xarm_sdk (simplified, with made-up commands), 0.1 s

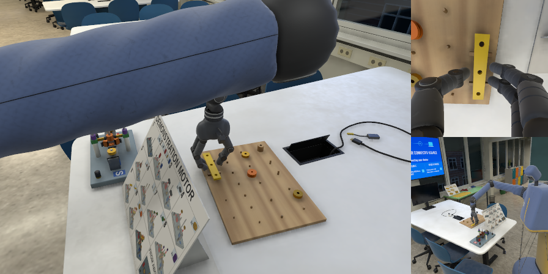R 776 -345 42, -2 2 -100, -72 70 3, 35, tips 0 -30 177, 15 29 178, -15 28 178. Base. Camera 123 -710 650, 71 42 -56, 51 -86 -1
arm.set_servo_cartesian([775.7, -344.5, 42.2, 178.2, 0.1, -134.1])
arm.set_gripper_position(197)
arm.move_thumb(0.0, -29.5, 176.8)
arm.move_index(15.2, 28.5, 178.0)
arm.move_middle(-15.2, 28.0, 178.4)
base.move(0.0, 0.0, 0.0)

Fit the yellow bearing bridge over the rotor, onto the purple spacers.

arm.set_servo_cartesian([775.5, -344.3, 34.3, 178.2, 0.2, -134.1])
arm.set_gripper_position(92)
arm.move_thumb(0.0, -21.2, 176.8)
arm.move_index(15.2, 20.6, 178.1)
arm.move_middle(-15.2, 20.1, 178.4)
base.move(0.0, -0.1, 0.0)
